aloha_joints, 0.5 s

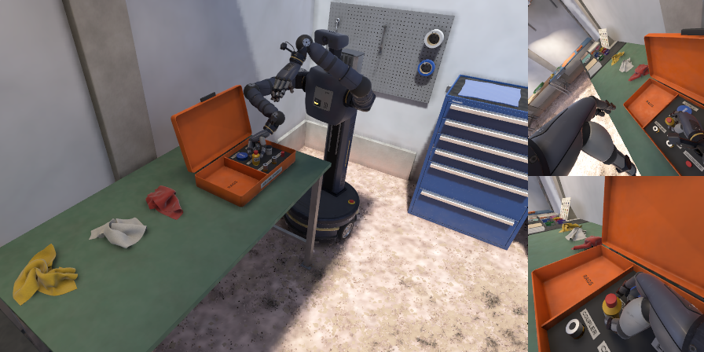R joints 87 15 -94 91 36 -81 143, 656 18 879, 46 43 -78, 69 -73 0, 20, tips 15 23 124, 15 70 125, 6 45 62, -10 43 56, -22 41 51. L joints 123 24 -79 68 83 -98 43, 598 129 1217, 0 0 -100, -100 0 0, 96, tips 15 12 123, 21 -106 124, 4 -106 125, -13 -107 122, -28 -104 102. Torso joints 564. Base. Camera 1666 1096 1803, -57 -58 -58, -71 70 1
[2.151, 0.415, -1.374, 1.184, 1.450, -1.707, 0.757, 1.00, 0.015, 0.012, 0.123, 0.021, -0.106, 0.124, 0.004, -0.106, 0.125, -0.013, -0.107, 0.122, -0.028, -0.104, 0.102, 1.526, 0.270, -1.646, 1.594, 0.621, -1.419, 2.492, 0.20, 0.015, 0.023, 0.124, 0.015, 0.070, 0.125, 0.006, 0.045, 0.062, -0.010, 0.043, 0.056, -0.022, 0.041, 0.051, 0.564, 0.000, 0.000, 0.000]

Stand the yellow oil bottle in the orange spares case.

[2.151, 0.415, -1.374, 1.185, 1.450, -1.707, 0.757, 1.00, 0.015, 0.012, 0.123, 0.021, -0.106, 0.124, 0.004, -0.106, 0.125, -0.013, -0.107, 0.122, -0.028, -0.104, 0.102, 1.501, 0.268, -1.655, 1.589, 0.593, -1.408, 2.504, 0.04, 0.016, 0.040, 0.120, 0.017, 0.052, 0.120, 0.006, 0.045, 0.062, -0.010, 0.044, 0.055, -0.022, 0.041, 0.050, 0.564, 0.000, 0.000, -0.001]
